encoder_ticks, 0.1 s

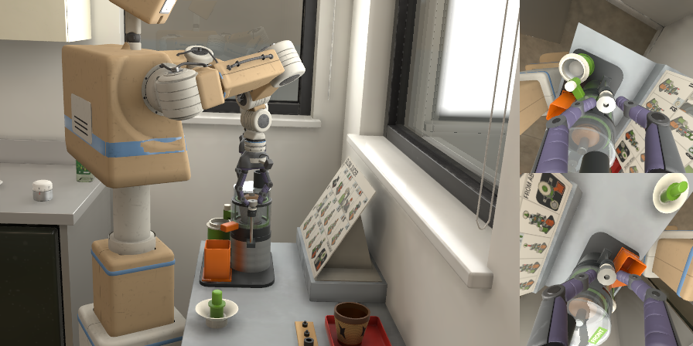R joints 105 -4 -120 95 -58 12 10, 345 -60 1016, 0 0 -100, -100 2 0, 28, tips 0 -23 146, 0 22 147. L joints 96 3 -113 71 -70 13 -23, 440 115 1015, 0 0 -100, 100 -3 0, 28, tips 0 22 146, 0 -23 147. Torso joints 646. Base. Camera -472 -1448 1525, 50 83 -26, 86 -51 4
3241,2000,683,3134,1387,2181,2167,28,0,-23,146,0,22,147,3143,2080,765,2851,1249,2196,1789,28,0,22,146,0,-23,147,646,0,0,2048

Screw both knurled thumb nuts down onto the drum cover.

3269,1985,643,3143,1438,2197,1937,11,0,-18,146,0,20,146,3132,2076,779,2833,1231,2188,2030,10,0,19,146,0,-19,146,647,0,0,2048
